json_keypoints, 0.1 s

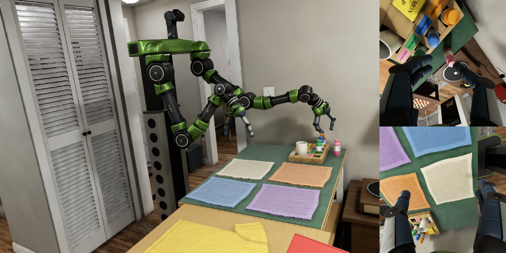R 472 -133 1053, 0 0 -100, -98 18 0, 126, tips 0 -75 146, 12 74 147, -12 74 147. L 817 277 973, 18 -1 -98, 78 61 14, 40, tips 0 29 146, 12 -28 147, -12 -28 147. Base. Camera 1072 -1461 1437, -54 81 -22, 84 53 -12
{"right": {"points": [471.3, -133.2, 1172.8, 543.7, -146.2, 1053.1, 400.0, -120.1, 1052.4], "thumb": [0.0, -74.9, 145.6], "index": [11.5, 73.7, 146.7], "middle": [-11.5, 73.7, 146.7]}, "left": {"points": [795.7, 277.5, 1091.4, 840.3, 295.0, 977.4, 793.3, 258.4, 969.2], "thumb": [0.0, 29.2, 145.7], "index": [11.5, -28.2, 147.0], "middle": [-11.5, -27.9, 146.9]}, "base": [0.0, 0.0, 0.000]}

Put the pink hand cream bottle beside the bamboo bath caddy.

{"right": {"points": [471.0, -133.2, 1163.5, 543.5, -146.3, 1043.8, 399.7, -120.1, 1043.2], "thumb": [0.0, -74.8, 145.6], "index": [11.5, 73.6, 146.8], "middle": [-11.5, 73.6, 146.8]}, "left": {"points": [795.1, 277.5, 1092.3, 839.7, 295.1, 978.3, 792.6, 258.4, 970.1], "thumb": [0.0, 29.4, 145.8], "index": [11.5, -28.1, 147.0], "middle": [-11.5, -27.8, 147.0]}, "base": [-0.1, 0.0, 0.000]}
